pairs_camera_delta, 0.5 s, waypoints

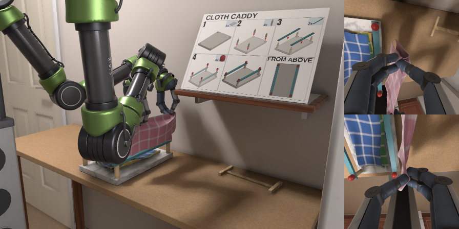R -130 25 1036, -3 96 26, 81 18 -56, 0, tips 0 4 141, 12 17 145, -12 16 145. L -5 -12 1174, 19 98 10, 78 -9 -61, 0, tips 0 0 143, 12 -14 144, -12 -12 146. Base. Camera 501, 1 -97 -24

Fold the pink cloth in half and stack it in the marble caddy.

R: position x=-12 y=-3 z=+10 rotation rx=+0.7 ry=-0.3 rz=+1.2 thumb thumb_x=+0 thumb_y=+7 thumb_z=-4 index index_x=+0 index_y=-7 index_z=-2 middle middle_x=+0 middle_y=-8 middle_z=-3 | L: position x=-13 y=-3 z=+11 rotation rx=+1.2 ry=-0.4 rz=+1.5 grip=+1 thumb thumb_x=+0 thumb_y=-10 thumb_z=-6 index index_x=+0 index_y=+4 index_z=-2 middle middle_x=+0 middle_y=+12 middle_z=-5 | base forward=+0 left=+0 turn_left=+0.0
